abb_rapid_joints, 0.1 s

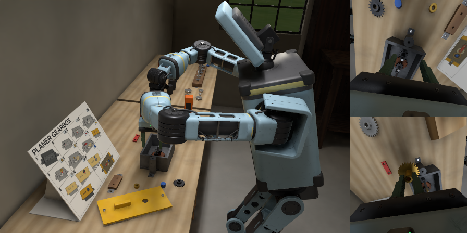R joints 121 28 -111 92 -77 76 -24, 514 -140 143, 0 0 -100, -99 10 0, 20. L joints 110 22 -99 94 92 -82 168, 485 73 116, 1 0 -100, 99 11 1, 62. Torso joints 475. Base. Camera 231 1200 815, 13 -89 -44, -99 -16 4
T_ROB_R: MoveAbsJ [121.4,28.2,-110.8,91.7,-77.5,75.7,-24.5], vmax, fine, tool0;
T_ROB_R: g_MoveTo 20.2;
T_ROB_L: MoveAbsJ [110.0,22.2,-98.8,93.6,91.7,-82.1,167.6], vmax, fine, tool0;
T_ROB_L: g_MoveTo 61.9;
Set_torso [474.6];
Set_base [0.0,0.0,0.0];

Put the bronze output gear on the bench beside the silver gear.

T_ROB_R: MoveAbsJ [119.1,32.0,-111.9,88.7,-79.2,74.7,-28.3], vmax, fine, tool0;
T_ROB_R: g_MoveTo 0.1;
T_ROB_L: MoveAbsJ [110.4,16.1,-97.1,91.1,92.5,-83.8,166.7], vmax, fine, tool0;
Set_base [-0.2,0.1,0.0];
